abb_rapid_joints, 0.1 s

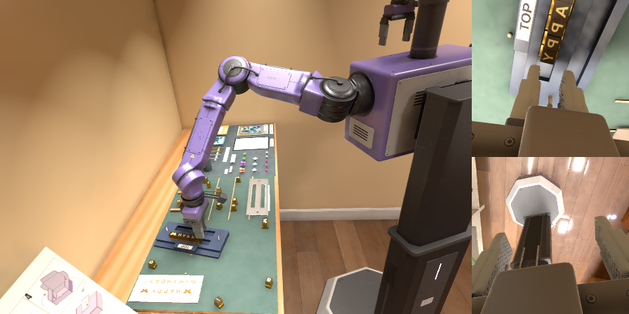R joints 152 50 65 110 -1 -127 101, 376 -196 498, 0 0 -100, 0 -100 0, 94. L joints 115 44 -63 97 87 -53 -55, 111 672 72, 0 0 -100, 87 -48 0, 24. Torso joints 827. Base. Camera -594 673 729, 85 -17 -50, -26 -96 -11
T_ROB_R: MoveAbsJ [152.5,50.2,65.1,110.2,-1.1,-126.9,100.7], vmax, fine, tool0;
T_ROB_R: g_MoveTo 94.0;
T_ROB_L: MoveAbsJ [114.6,44.4,-63.3,97.3,87.1,-53.3,-55.2], vmax, fine, tool0;
T_ROB_L: g_MoveTo 24.0;
Set_torso [826.8];
Set_base [0.0,0.0,0.0];

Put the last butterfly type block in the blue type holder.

T_ROB_R: MoveAbsJ [152.5,50.4,65.0,110.3,-1.1,-126.9,100.7], vmax, fine, tool0;
T_ROB_L: MoveAbsJ [118.6,39.3,-62.9,109.6,91.6,-48.0,-42.2], vmax, fine, tool0;
T_ROB_L: g_MoveTo 27.3;
